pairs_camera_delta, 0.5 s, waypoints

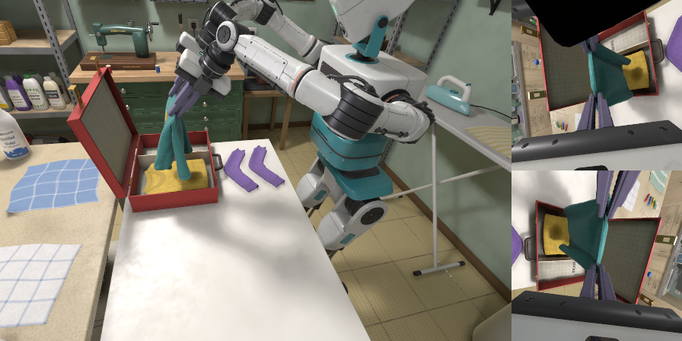R -247 -235 819, -62 68 38, -75 -38 -55, 7. L -217 -157 724, -66 50 56, 75 37 55, 7. Base. Camera 681, 7 -77 -63

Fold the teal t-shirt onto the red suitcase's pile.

R: position x=-45 y=+2 z=-5 rotation rx=-1.3 ry=-3.5 rz=+4.1 grip=+1 | L: position x=-45 y=+3 z=-5 rotation rx=-1.3 ry=-3.6 rz=+4.4 grip=+1
